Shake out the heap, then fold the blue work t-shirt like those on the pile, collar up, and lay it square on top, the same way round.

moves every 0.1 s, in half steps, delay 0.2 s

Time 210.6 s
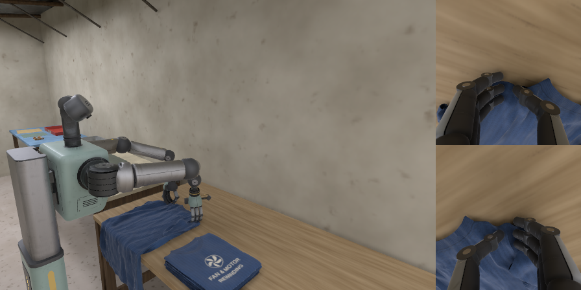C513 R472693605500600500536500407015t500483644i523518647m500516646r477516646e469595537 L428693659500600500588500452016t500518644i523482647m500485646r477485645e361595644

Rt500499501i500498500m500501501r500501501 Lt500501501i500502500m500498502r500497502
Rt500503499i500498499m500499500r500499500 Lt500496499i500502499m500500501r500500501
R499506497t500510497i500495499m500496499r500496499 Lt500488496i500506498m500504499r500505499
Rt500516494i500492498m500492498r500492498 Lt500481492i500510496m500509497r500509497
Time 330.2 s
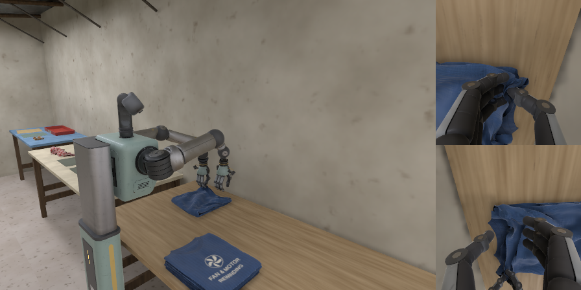C513 R515667663503600502430503429050t500466645i523534646m500533647r477533646e498573592 L478681705503600502571496571003t500507642i523492644m500486646r477494644e410582680

L473482472497500501500
L472486471496500503500i500503499
L473488472496500503500
L475494477498500504500m500510497
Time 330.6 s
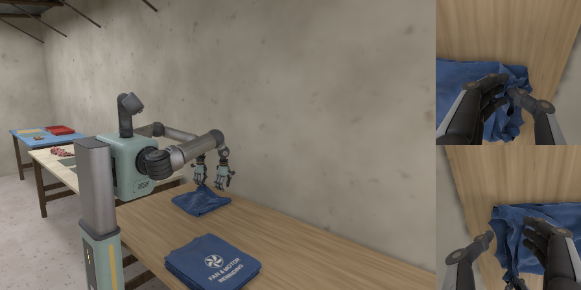C513 R515667663503600502430503429050t500466645i523534646m500533647r477533646e498573592 L473677699502600501571498571003t500507642i523492644m500486646r477494644e404578685

L482498483498500504500
L492500489r500501500
hold
hold
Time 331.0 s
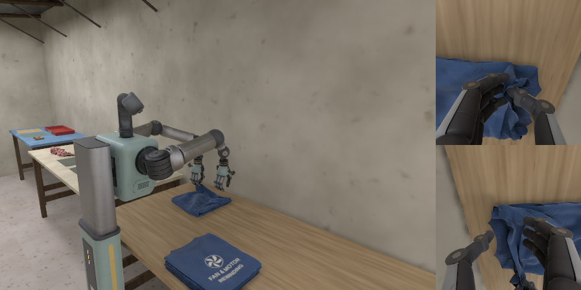C513 R515668663503600502430503429050t500466645i523534646m500533647r477533646e498573592 L469676696500600500571500571003t500507642i523493644m500486647r477495644e401577686

Lt500491496
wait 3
Li500503500r500501500
hold
Li500504499m500511497
Lt500490496
Lr500501499
hold
Li500504499m500512496r500502500
Lt500489495
hold
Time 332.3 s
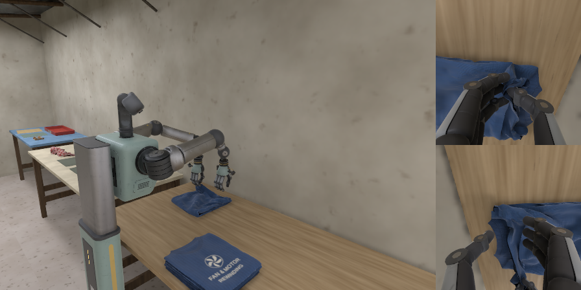C513 R515668663503600502430503429050t500466645i523534646m500533647r477533646e498573592 L469676696500600500571500571003t500506643i523493645m500486648r477497644e401577686

Li500505498
L497500496m500513495r500501499
L496494494
L493488492t500489494r500501499
L489482486
L484476482
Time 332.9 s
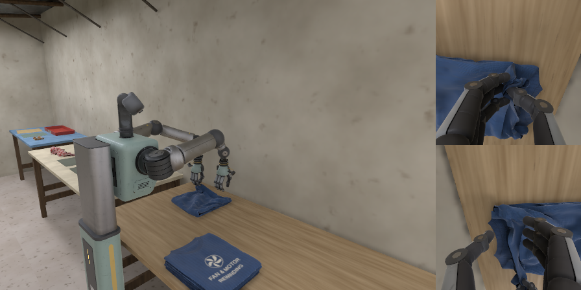C513 R515668663503600502430503429050t500466645i523534646m500533647r477533646e498573592 L469674695500600500571500571003t500506643i523494645m500485648r477498643e400576686

L483472481
L485472480
L485472480
L484474482
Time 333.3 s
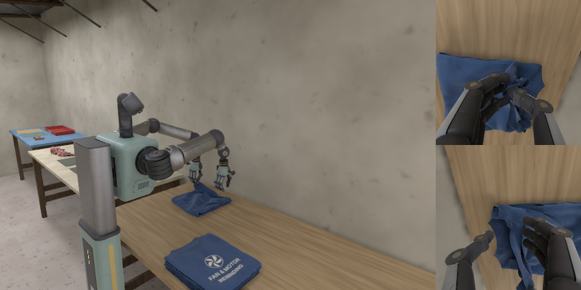C513 R515668663503600502430503429050t500466645i523534646m500533647r477533646e498573592 L466669692500600500571499571003t500506643i523494645m500485648r477498643e396572688

L486478482
L491484487
L494492493497498501500
hold
